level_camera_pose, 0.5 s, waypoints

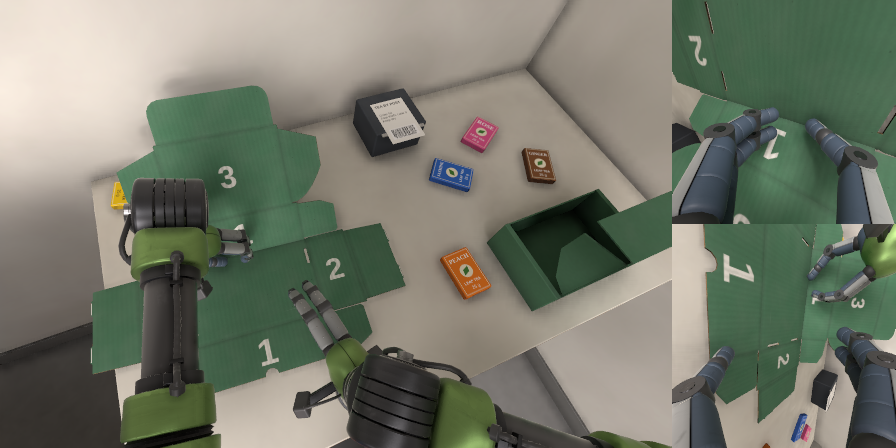R 7 558 122, -42 61 67, -34 -79 51, 113, tips 0 -65 146, 12 65 147, -12 65 147. L -141 599 252, 39 89 26, -87 44 -21, 31, tips 0 33 149, 12 -14 146, -12 -15 147. Base. Camera 636, 6 88 47, 100 -6 0
R502640281458561567466421551113t500500500i500500500m500500500 L465650313539589526413544479031t500500500i500500500m500500500 B500500500

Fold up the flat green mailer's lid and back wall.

R504638284456563565463422550126t500491500i500509499m500509499 L466647309532589532411540479016t500484497
